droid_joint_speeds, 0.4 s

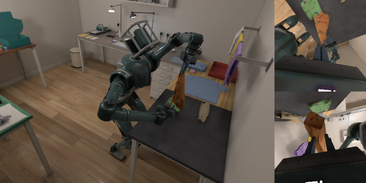R joints 104 71 -118 115 -4 45 79, 390 -129 917, 0 98 -21, -100 0 -1, 30. L joints 140 2 -106 60 150 -102 107, 394 -42 1141, -12 -12 -98, 74 -68 -1, 2. Torso joints 248. Base. Camera 579 -985 1592, -38 73 -57, 86 50 6

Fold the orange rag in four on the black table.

[-0.01, -0.03, 0.01, 0.01, 0.01, -0.03, -0.01, 0.73, 0.00, 0.00, 0.00, 0.00, 0.00, 0.00, 0.00, 1.00, 0.000, 0.000, 0.000, 0.000]
